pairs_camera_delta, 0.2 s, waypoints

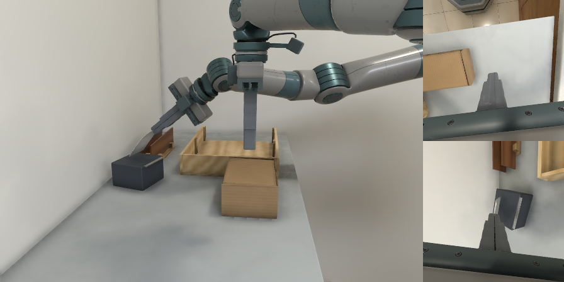R -158 -36 1070, -72 52 46, 57 82 -3, 0. L 79 5 758, 1 97 26, -12 25 -96, 0. Base. Camera 415, -1 -97 -26

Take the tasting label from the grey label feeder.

R: position x=+28 y=-4 z=-13 rotation rx=+0.6 ry=-17.6 rz=-10.7 | L: position x=+5 y=-5 z=+54 rotation rx=+0.1 ry=-0.3 rz=+0.2 grip=+4 | base forward=+0 left=+0 turn_left=+0.0
